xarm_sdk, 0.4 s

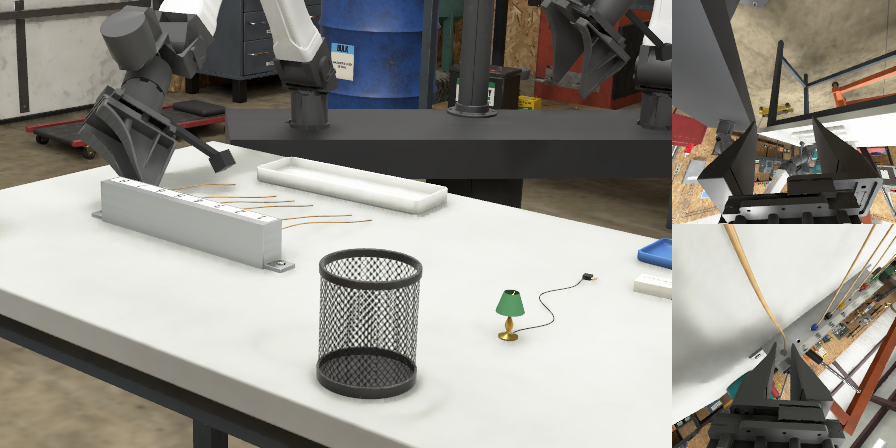R 567 -545 27, 86 -20 -48, 51 52 69, 20. L 270 68 109, 4 -62 -78, 97 21 -13, 75. Camera 1857 -494 389, -95 13 -30, 13 99 3
right.set_servo_cartesian([567.1, -545.4, 27.4, 124.8, 32.9, 97.6])
right.set_gripper_position(223)
left.set_servo_cartesian([269.9, 68.0, 109.2, -170.9, 37.7, 108.0])
left.set_gripper_position(850)

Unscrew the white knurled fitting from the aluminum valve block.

right.set_servo_cartesian([568.6, -548.0, 28.6, 130.5, 36.6, 100.5])
right.set_gripper_position(33)
left.set_servo_cartesian([270.0, 67.9, 109.2, -170.9, 37.7, 108.0])
